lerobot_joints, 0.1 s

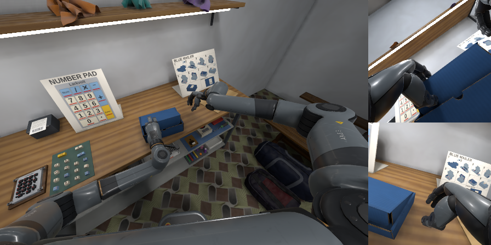R joints 62 56 -76 91 62 -30 55, 687 -109 1009, -2 36 -93, 98 20 6, 34, tips 17 22 124, 26 72 125, 6 72 125, -13 40 66. L joints 22 35 -67 94 -60 -80 109, 579 118 983, 78 24 -58, -55 -17 -82, 42, tips 16 -17 124, 26 -76 125, 6 -76 125, -13 -40 67. Torso joints 765. Base. Head -6 49. Camera 127 -8 1517, 65 -6 -76, -10 -100 0
{"right_j1.pos": 62.2, "right_j2.pos": 56.2, "right_j3.pos": -76.2, "right_j4.pos": 91.3, "right_j5.pos": 61.8, "right_j6.pos": -30.1, "right_j7.pos": 55.3, "right_grip.pos": 35, "right_thumb_x.pos": 16.6, "right_thumb_y.pos": 22.0, "right_thumb_z.pos": 123.5, "right_index_x.pos": 25.8, "right_index_y.pos": 72.2, "right_index_z.pos": 124.5, "right_middle_x.pos": 5.6, "right_middle_y.pos": 71.7, "right_middle_z.pos": 124.6, "right_ring_x.pos": -13.1, "right_ring_y.pos": 40.5, "right_ring_z.pos": 66.4, "left_j1.pos": 22.3, "left_j2.pos": 35.2, "left_j3.pos": -66.7, "left_j4.pos": 93.6, "left_j5.pos": -59.8, "left_j6.pos": -79.9, "left_j7.pos": 109.1, "left_grip.pos": 44, "left_thumb_x.pos": 16.4, "left_thumb_y.pos": -17.5, "left_thumb_z.pos": 123.7, "left_index_x.pos": 26.2, "left_index_y.pos": -75.8, "left_index_z.pos": 125.0, "left_middle_x.pos": 5.6, "left_middle_y.pos": -76.0, "left_middle_z.pos": 124.7, "left_ring_x.pos": -13.1, "left_ring_y.pos": -40.3, "left_ring_z.pos": 66.8, "t1.pos": 765.4, "forward.pos": 0.0, "left.pos": 0.0, "turn_left.pos": 0.0, "pan.pos": -5.7, "tilt.pos": 49.4}

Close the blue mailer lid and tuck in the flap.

{"right_j1.pos": 62.2, "right_j2.pos": 56.1, "right_j3.pos": -76.2, "right_j4.pos": 91.1, "right_j5.pos": 62.0, "right_j6.pos": -30.1, "right_j7.pos": 55.1, "right_grip.pos": 34, "right_thumb_x.pos": 16.8, "right_thumb_y.pos": 21.8, "right_thumb_z.pos": 123.8, "right_index_x.pos": 25.5, "right_index_y.pos": 71.8, "right_index_z.pos": 124.4, "right_middle_x.pos": 5.6, "right_middle_y.pos": 71.8, "right_middle_z.pos": 124.6, "right_ring_x.pos": -13.3, "right_ring_y.pos": 40.5, "right_ring_z.pos": 65.9, "left_j1.pos": 22.0, "left_j2.pos": 34.6, "left_j3.pos": -67.1, "left_j4.pos": 92.3, "left_j5.pos": -60.4, "left_j6.pos": -79.9, "left_j7.pos": 110.0, "left_grip.pos": 28, "left_thumb_x.pos": 16.5, "left_thumb_y.pos": -21.1, "left_thumb_z.pos": 123.0, "left_index_x.pos": 26.2, "left_index_y.pos": -73.0, "left_index_z.pos": 124.8, "left_middle_x.pos": 5.6, "left_middle_y.pos": -73.1, "left_middle_z.pos": 123.8, "left_ring_x.pos": -13.1, "left_ring_y.pos": -40.4, "left_ring_z.pos": 67.5, "t1.pos": 765.4, "forward.pos": 0.0, "left.pos": 0.0, "turn_left.pos": 0.0, "pan.pos": -5.9, "tilt.pos": 49.4}
